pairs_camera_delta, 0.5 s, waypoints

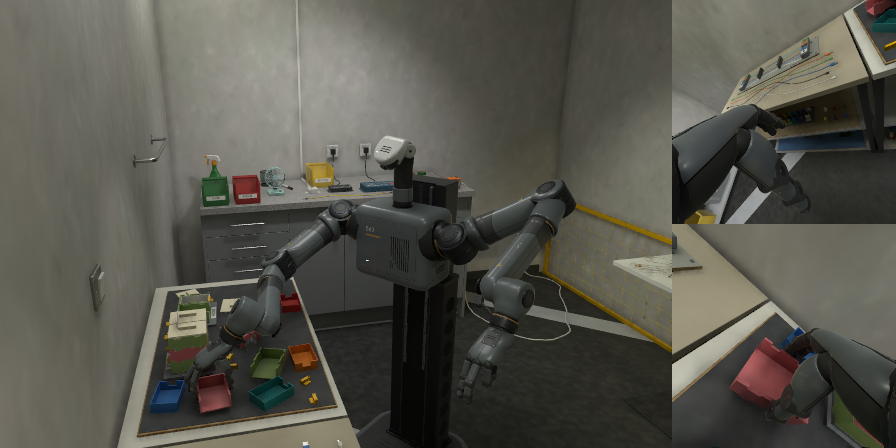R -325 432 1366, 1 95 30, -95 11 -29, 72, tips 16 2 124, 28 90 125, 6 91 124, -13 41 58. L 329 368 1192, 1 96 29, 72 -21 66, 96, tips 17 13 122, 29 -106 123, 6 -107 125, -13 -40 67. Base. Camera 1681, -1 -96 -29

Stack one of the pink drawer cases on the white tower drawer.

R: position x=-13 y=-88 z=+5 rotation rx=+0.1 ry=-5.1 rz=-1.6 grip=-15 thumb thumb_x=+3 thumb_y=+33 thumb_z=-3 index index_x=-2 index_y=-20 index_z=-1 middle middle_x=+0 middle_y=-15 middle_z=-2 ring ring_x=+0 ring_y=+1 ring_z=-2 | L: position x=+0 y=+0 z=+0 thumb thumb_x=+0 thumb_y=+0 thumb_z=+0 ring ring_x=+0 ring_y=+0 ring_z=+0 | base forward=+0 left=+0 turn_left=+0.0
